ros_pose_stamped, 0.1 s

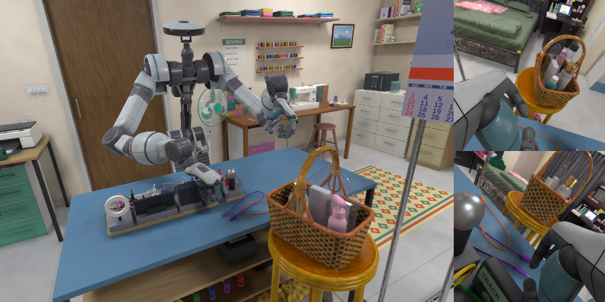R 852 -193 49, 16 8 -98, 89 42 18, 9, tips 24 37 134, 26 79 135, 9 54 93. L 856 73 271, 12 -66 -75, -89 -41 22, 9, tips 24 -37 133, 26 -79 135, 9 -54 93. Base. Camera 1637 -511 576, -84 40 -35, 45 89 -4
right_pose: {position: {x: 0.8522, y: -0.1929, z: 0.0488}, orientation: {x: 0.534, y: 0.841, z: 0.076, w: 0.045}}
right_gripper: {position: 0.0086}
right_thumb: {thumb_x: 0.0242, thumb_y: 0.0374, thumb_z: 0.1337}
right_index: {index_x: 0.0262, index_y: 0.0787, index_z: 0.1354}
right_middle: {middle_x: 0.0089, middle_y: 0.0541, middle_z: 0.0927}
left_pose: {position: {x: 0.8564, y: 0.0731, z: 0.2708}, orientation: {x: 0.806, y: -0.473, z: 0.232, w: 0.271}}
left_gripper: {position: 0.0091}
left_thumb: {thumb_x: 0.0243, thumb_y: -0.0373, thumb_z: 0.1328}
left_index: {index_x: 0.0260, index_y: -0.0792, index_z: 0.1355}
left_middle: {middle_x: 0.0088, middle_y: -0.0544, middle_z: 0.0932}
base: {forward: 0.0000, left: 0.0000, turn_left: 0.000}

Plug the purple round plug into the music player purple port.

right_pose: {position: {x: 0.8610, y: -0.1895, z: 0.0414}, orientation: {x: 0.534, y: 0.841, z: 0.076, w: 0.045}}
right_gripper: {position: 0.0087}
right_thumb: {thumb_x: 0.0240, thumb_y: 0.0373, thumb_z: 0.1337}
right_middle: {middle_x: 0.0089, middle_y: 0.0541, middle_z: 0.0929}
left_gripper: {position: 0.0097}
left_thumb: {thumb_x: 0.0241, thumb_y: -0.0374, thumb_z: 0.1330}
left_index: {index_x: 0.0258, index_y: -0.0792, index_z: 0.1355}
left_middle: {middle_x: 0.0088, middle_y: -0.0548, middle_z: 0.0929}
base: {forward: 0.0000, left: 0.0001, turn_left: 0.000}
